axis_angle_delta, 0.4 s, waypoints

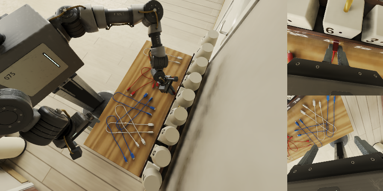R 454 -32 1211, 0 0 -100, 0 -100 0, 110. L 570 465 886, 58 16 -80, 26 -96 0, 16. Camera 668 110 1728, -26 23 -94, 74 67 -4

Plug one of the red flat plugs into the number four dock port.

right position: 0.2 0.0 -0.1; rotation: -0.23 0.87 -0.44 0.1
left position: 0.2 0.0 0.1; rotation: 0.13 -0.98 0.12 1.0; gripper: 2.7
